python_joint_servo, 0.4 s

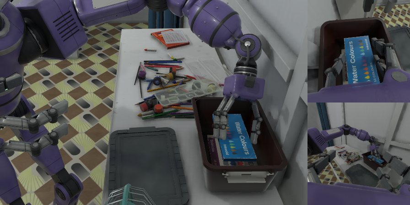R joints 66 48 13 114 -56 77 -19, 493 -69 364, -7 100 -7, 98 6 -17, 128. L joints -48 133 56 65 -16 56 -63, 702 348 117, 32 -57 -76, -72 -67 20, 86. Torso joints 368. Camera 960 -269 693, -55 59 -59, 73 68 0
right.servo_j([1.148, 0.831, 0.232, 1.993, -0.984, 1.340, -0.332])
right.gripper.move(0.128)
left.servo_j([-0.844, 2.328, 0.982, 1.130, -0.281, 0.972, -1.093])
left.gripper.move(0.086)
torso.move(0.368)

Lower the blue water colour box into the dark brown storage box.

right.servo_j([1.147, 0.830, 0.233, 1.992, -0.983, 1.341, -0.333])
left.servo_j([-0.947, 2.346, 0.998, 1.137, -0.210, 0.890, -1.191])
left.gripper.move(0.082)
